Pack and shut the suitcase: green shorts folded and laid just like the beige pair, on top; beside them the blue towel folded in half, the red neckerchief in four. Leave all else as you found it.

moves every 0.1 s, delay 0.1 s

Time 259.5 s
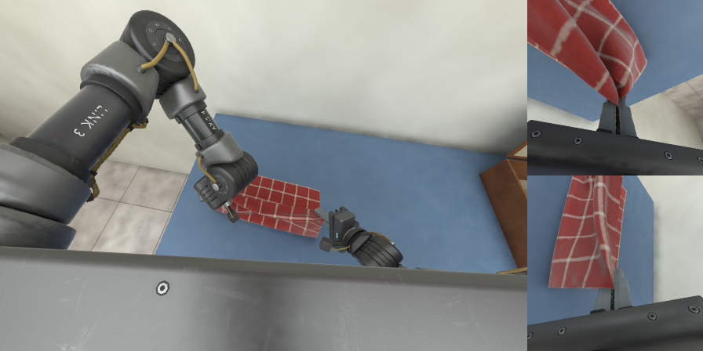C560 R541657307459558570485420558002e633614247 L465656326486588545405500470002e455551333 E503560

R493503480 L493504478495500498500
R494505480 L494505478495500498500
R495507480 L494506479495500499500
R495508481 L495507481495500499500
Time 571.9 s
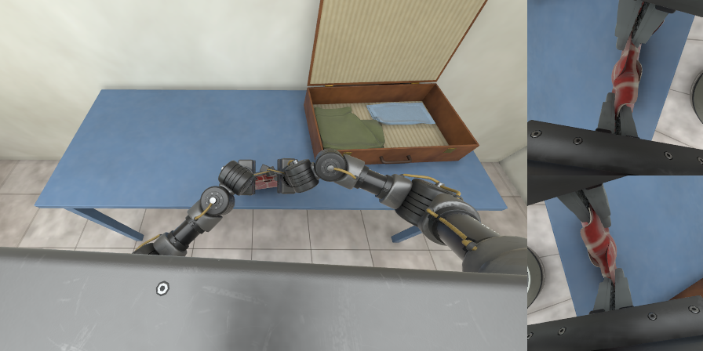C560 R511669348472585545500453588003e593614298 L491669348517586548501549413004e434640262 E503560

R500483511494500500500 L500483512494500500500
R500482511494500499500 L500482512493500500500
R500482510494500499500 L500482511493500500500
R500482508494500500500e493478521 L500481509493500500500
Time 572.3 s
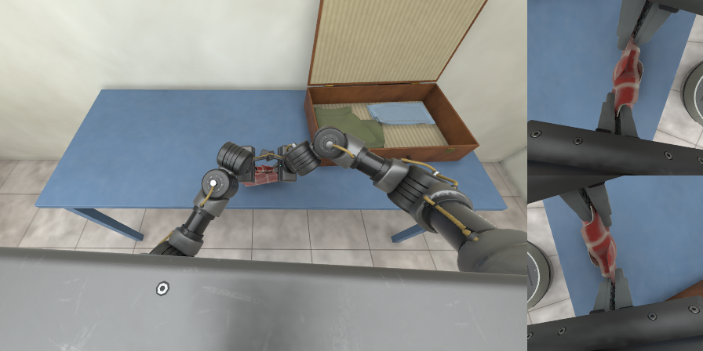C560 R511662352472588538499460592003e588608305 L491662352518590539500540408004e447639266 E503560

R500482507494500500500e497474522 L500481506494500501500
R500480506e499472521 L501480505496500501500
R500480504e501473518 L500480504
R500480503499500500500e503473516 L500480503499499500500
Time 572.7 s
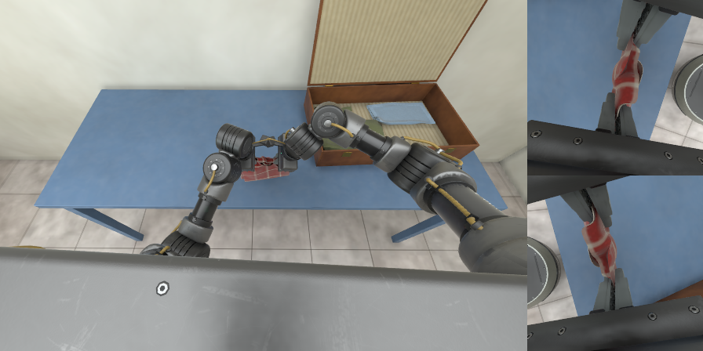C560 R510654355472590533499465594003e587598313 L491654354517593534500534406004e453636271 E503560

R500479503e503473515 L500479503
R500479502e502473514 L500479503
R500479502e502472513 L500479503
R500478502e502471513 L500478503e501494513
